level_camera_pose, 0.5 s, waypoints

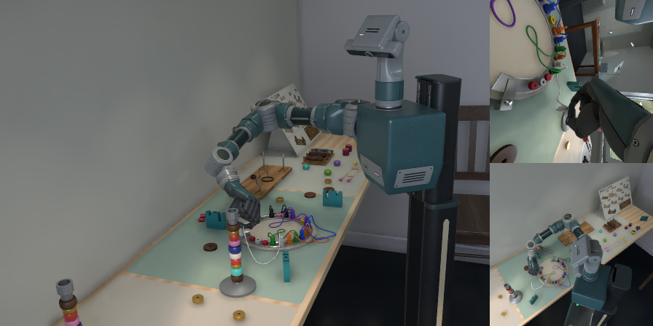R -43 621 1262, -20 78 -60, 95 1 -30, 0, tips 17 40 106, 20 49 107, 7 45 63, -10 42 56, -22 42 51. Base. Camera 699, -2 32 95, 100 6 0
R489655566480578440595501470000t500500500i500500500m500500500r500500500l500500500 B500500500

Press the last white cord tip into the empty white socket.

R496657575466566433589501455001t503513493i503488492m500501498r499501498l500500499
